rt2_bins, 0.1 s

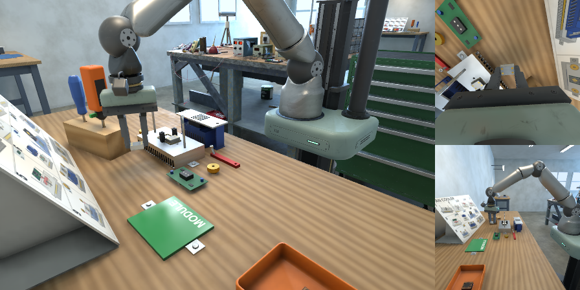R 628 -72 69, 0 0 -100, 88 -47 0, 29. Base. Camera 875 474 321, -61 -67 -42, -73 68 -2

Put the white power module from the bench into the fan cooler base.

0 112 122 135 128 128 146 212 128 128 128
